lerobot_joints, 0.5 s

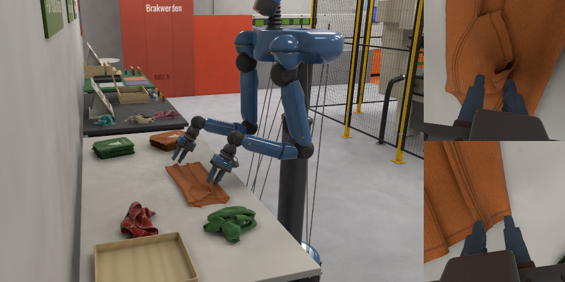R joints -9 -10 119 -5 -77 -82, 480 -171 53, 53 0 -85, 85 1 53, 27. L joints -13 -24 131 -7 -78 -76, 389 172 58, 49 1 -87, -87 -1 -49, 27. Torso joints 678. Base. Camera 876 1766 800, -28 -91 -31, -96 29 0
{"right_j1.pos": -8.8, "right_j2.pos": -10.3, "right_j3.pos": 118.5, "right_j4.pos": -4.6, "right_j5.pos": -76.6, "right_j6.pos": -82.0, "right_grip.pos": 28, "left_j1.pos": -13.0, "left_j2.pos": -23.6, "left_j3.pos": 130.5, "left_j4.pos": -7.0, "left_j5.pos": -78.1, "left_j6.pos": -76.4, "left_grip.pos": 29, "t1.pos": 678.3, "forward.pos": 0.0, "left.pos": 0.0, "turn_left.pos": 0.0}

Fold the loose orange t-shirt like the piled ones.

{"right_j1.pos": -9.5, "right_j2.pos": -13.6, "right_j3.pos": 127.8, "right_j4.pos": -4.8, "right_j5.pos": -82.6, "right_j6.pos": -81.9, "right_grip.pos": 28, "left_j1.pos": -14.7, "left_j2.pos": -25.7, "left_j3.pos": 138.5, "left_j4.pos": -7.5, "left_j5.pos": -84.2, "left_j6.pos": -75.6, "left_grip.pos": 29, "t1.pos": 678.2, "forward.pos": 0.0, "left.pos": -0.1, "turn_left.pos": 0.0}
